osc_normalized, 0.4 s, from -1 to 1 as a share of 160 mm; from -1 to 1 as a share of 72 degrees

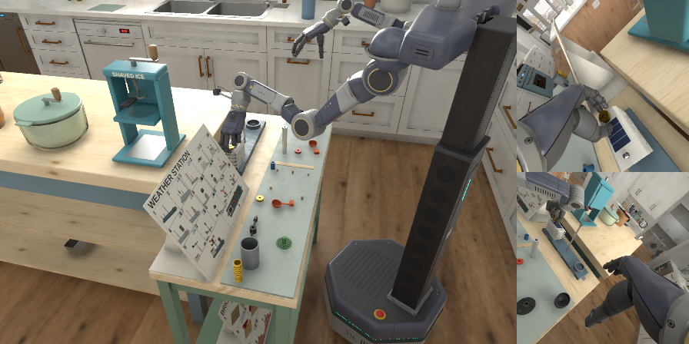R 585 -116 1117, 10 14 -99, 57 80 17, 96, tips 15 -12 123, 21 106 124, 4 106 125, -13 107 122, -28 104 102. L 555 382 917, 0 0 -100, 36 -93 0, 30, tips 14 -24 124, 23 -70 125, 6 -70 125, -10 -41 66, -21 -39 59. Base. Camera -356 1167 1705, 56 -57 -61, -73 -69 -2

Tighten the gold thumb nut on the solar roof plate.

[-0.004, 0.000, 0.002, 0.000, 0.000, 0.000, -1.00, 0.000, 0.000, 0.000, 0.000, 0.000, 0.000, 0.000, 0.000, 0.000, 0.000, 0.000, 0.000, 0.000, 0.000, 0.000, -0.002, 0.000, 0.002, 0.002, 0.001, 0.020, 0.41, 0.007, -0.015, -0.001, 0.001, 0.013, 0.000, 0.000, 0.012, 0.000, 0.000, 0.000, 0.000, 0.000, 0.000, 0.000, 0.000, 0.000, 0.000]
